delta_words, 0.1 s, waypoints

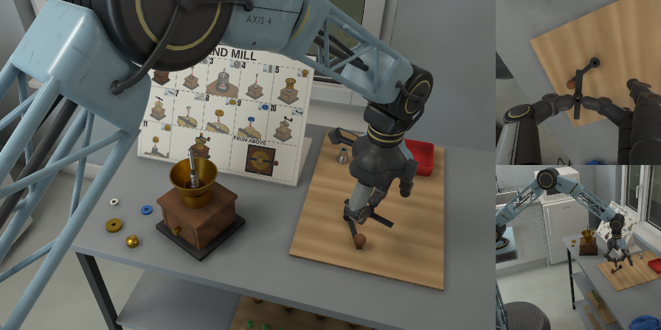R 216 665 620, -1 100 0, 65 1 76, 12, tips 0 -19 158, 30 95 177, 0 16 160, -30 96 176. Base. Camera 769, -2 66 75, 100 3 0

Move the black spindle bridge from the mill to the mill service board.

R right 41 down 31 near 7 cw 1 close 12t500504497i500500500m500492496r500500500
